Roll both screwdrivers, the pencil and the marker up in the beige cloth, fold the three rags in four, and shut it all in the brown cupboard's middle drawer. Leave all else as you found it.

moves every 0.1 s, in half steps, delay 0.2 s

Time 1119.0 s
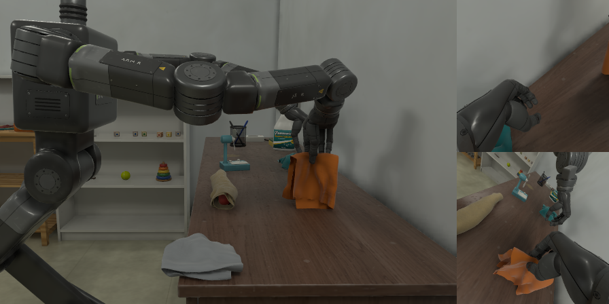C510 R557548478500600501498499600000t514538623i521552626m504552625r488547622l473549609e490506427 L566553536499600495400500507018t515470624i521436625m504436625r488436621l472435609e481488589

R497496497500504500500
R498496492499506498500
R498496486501512498500e494502473
R499494482504518499500
R497494476506524498500
R499494475506526498500
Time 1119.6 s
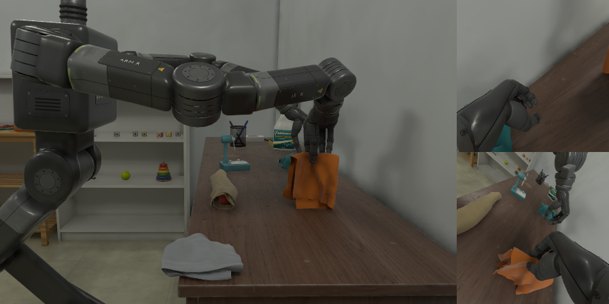C510 R558547476501600502506498600000t514538623i521552626m504552625r488547622l473549609e489507422 L566553536499600495400500507018t515470624i521436625m504436625r488436621l472435609e481488589

R499494473506528498500
R501492473506528498500
R499492473506530498500
R501492473505530496500
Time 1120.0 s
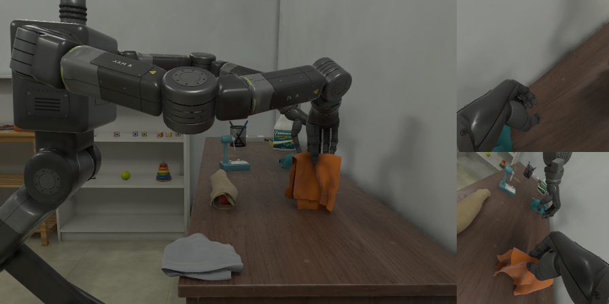C510 R558546472502600505524494597000t514538623i521552626m504552625r488547622l473549609e485510413 L566553536499600495400500507018t515470624i521436625m504436625r488436621l472435609e481488589

R499492473505528496500
R499494473505528496500
R499492475506528498500
R501494473506528498500
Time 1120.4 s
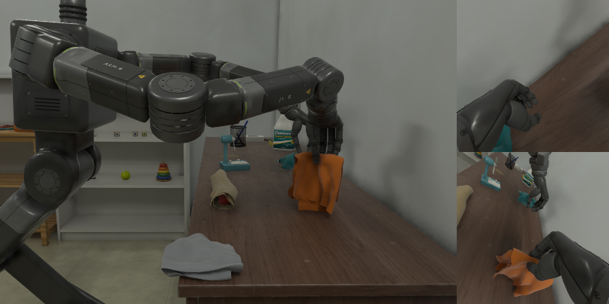C510 R558545467505600508542490590000t514538623i521552626m504552625r488547622l473549609e481513405 L566553536499600495400500507018t515470624i521436625m504436625r488436621l472435609e481488589

R501494475506528498500
R499494475503528497500
R497494476503528497500
R499496475505528495500
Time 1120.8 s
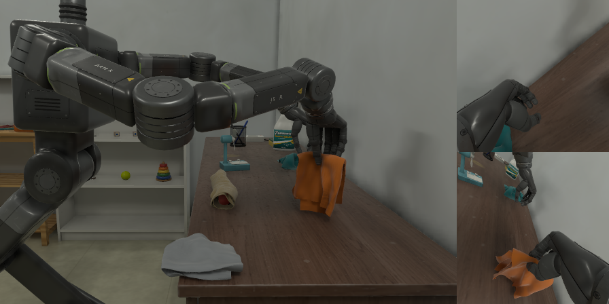C510 R559545462508599511556487582000t514538623i521552626m504552625r488547622l473549609e477514399 L566553536499600495400500507018t515470624i521436625m504436625r488436621l472435609e481488589

R499498475504528493500e476500467
R497498476504528493500
R497496476504528493500
R498498478504528493500
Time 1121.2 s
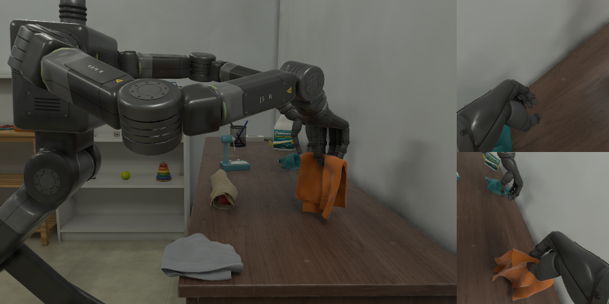C510 R559544457514598511570483569000t514538623i521552626m504552625r488547622l473549609e472514392 L566553536499600495400500507018t515470624i521436625m504436625r488436621l472435609e481488589

R500498477504528491500
R498498478504528493500
R498498478504528493500
R498498478504528493500
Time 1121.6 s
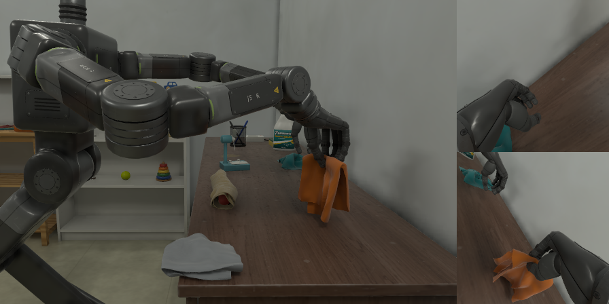C510 R560544453521597511581477554000t514538623i521552626m504552625r488547622l473549609e468516388 L566553536499600495400500507018t515470624i521436625m504436625r488436621l472435609e481488589

R500498477504528491500t503518493
R500496477502528493500
R498498478502528493500m500495497
R498498478504528493500
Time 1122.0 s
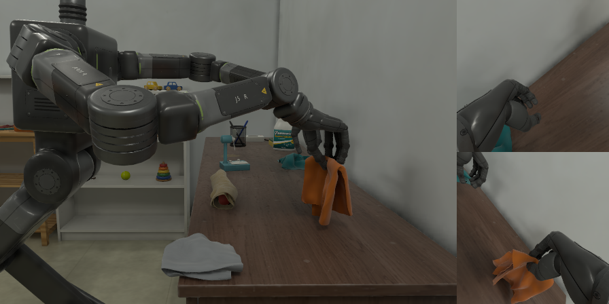C510 R560544447528596508589471536000t514538623i521552626m504552625r488547622l473549609e465518386 L566553536499600495400500507018t515470624i521436625m504436625r488436621l472435609e481488588

R498498478504528493500
R498498478504526493500
R498498480502524493500
R499498484502522493500
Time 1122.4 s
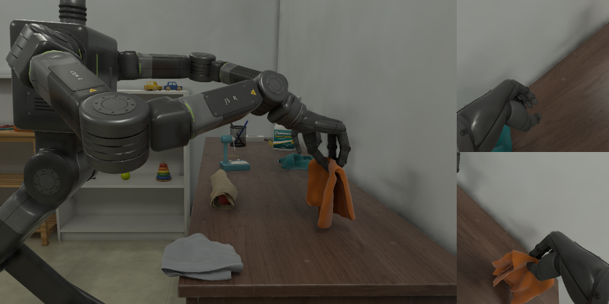C510 R560544443534594505592466518000t514538623i521552626m504552625r488547622l473549609e462521385 L566553536499600495400500507018t515470624i521436625m504436625r488436621l472435609e481488588

R499498490501516496500
R498498494501510498500
hold
hold
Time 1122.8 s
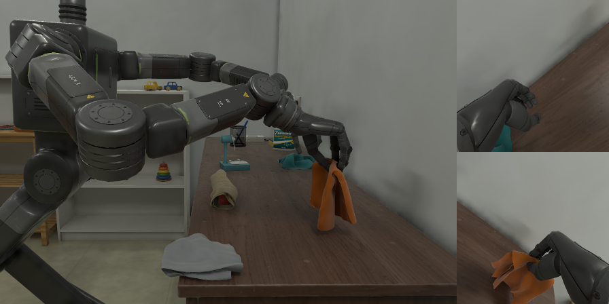C510 R561544440537593502592463507000t514538623i521552626m504552625r488547622l473549609e461523385 L566553536499600495400500507018t515470624i521436625m504436625r488436621l472435609e481488588

hold
hold
hold
hold
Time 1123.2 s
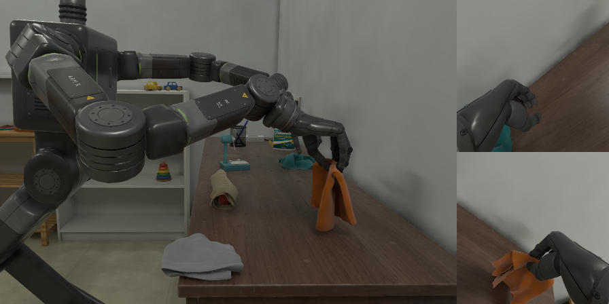C510 R561544440537593502592462506000t514538623i521552626m504552625r488547622l473549609e461523385 L566553536499600495400500507018t515470624i521436625m504436625r488436621l472435609e481488588

R499496502
hold
hold
hold
hold
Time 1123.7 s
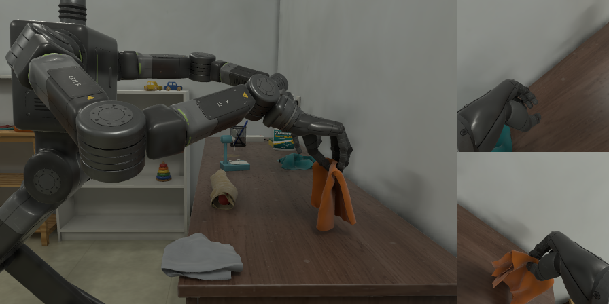C510 R561544440537593502592462506000t514538623i521552626m504552625r488547622l473549609e461523386 L566553536499600495400500507018t515470624i521436625m504436625r488436621l472435609e481488588

hold
B498500500
B489500500
B474500500
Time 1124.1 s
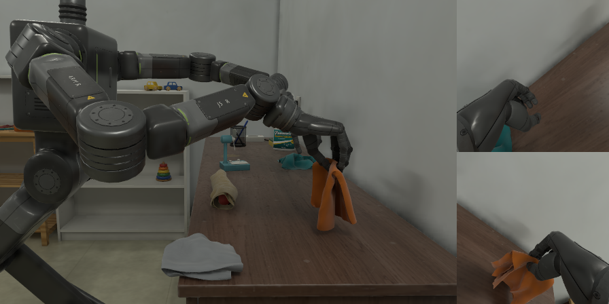C510 R561544440537593502592463506000t514538623i521552626m504552625r488547622l473549609e461523386 L566553536499600495400500507018t515470624i521436625m504436625r488436621l472435609e480488588

R492492500499502498500 B458500499
B448500499
B443500499
B446500500
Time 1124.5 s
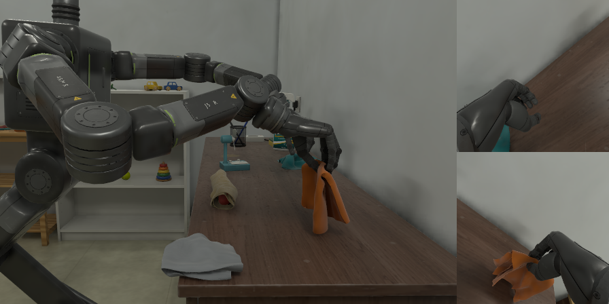C510 R549544439538593502592462506000t514538623i521552626m504552625r488547622l473549609e445523385 L554553535499600495400499508018t515470624i521436625m504436625r488436621l472435609e465487589

B456500500
B471500500
B487500499
hold
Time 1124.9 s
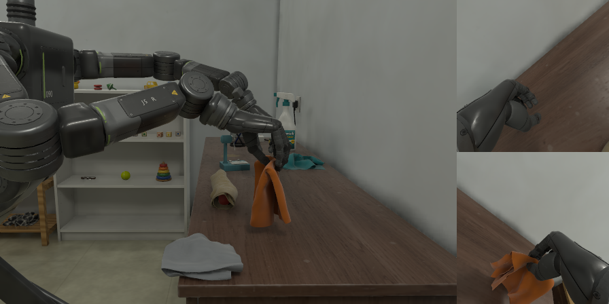C510 R525543439538592502592462505000t514538623i521552626m504552625r488547622l473549609e427524385 L530552534500600495400500508018t515470624i521436625m504436625r488436621l472435609e446488587

hold
hold
hold
hold
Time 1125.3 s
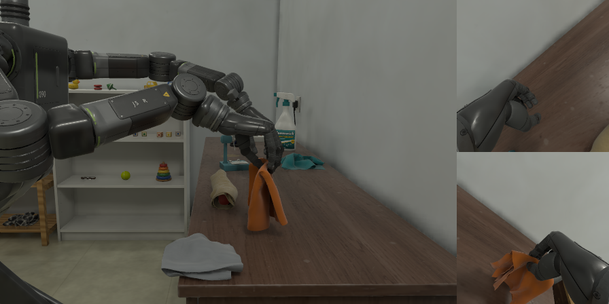C510 R527545438537593502593462505000t514538623i521552626m504552625r488547622l473549609e426523385 L532554534499600495400499508018t515470624i521436625m504436625r488436621l472435609e446488587

hold
hold
hold
hold
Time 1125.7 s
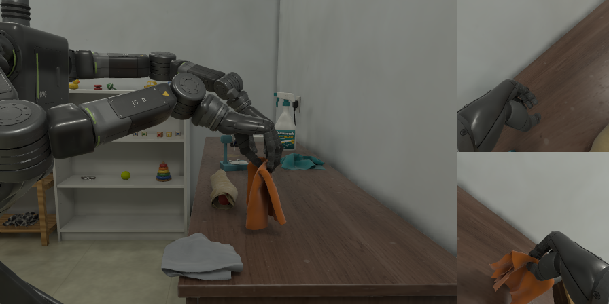C510 R525544438538592502592462505000t514538623i521552626m504552625r488547622l473549609e426523385 L531553534499600495400500508018t515470624i521436625m504436625r488436621l472435609e446488587

hold
hold
hold
R498498501
